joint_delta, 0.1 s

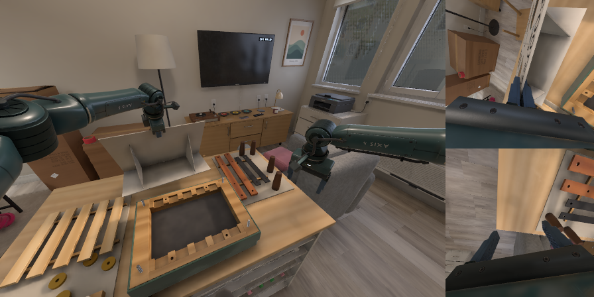R joints 108 49 -115 95 -88 78 -91, 515 -287 203, 12 -11 -99, 70 71 0, 90. L joints 107 23 -114 49 -91 69 -35, 708 287 300, 44 23 -87, -77 -41 -50, 3. Torso joints 411. Base. Camera 120 1 582, 86 1 -52, 1 -100 0

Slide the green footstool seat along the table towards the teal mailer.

R499499484503494482507500 L480478503513491471504502
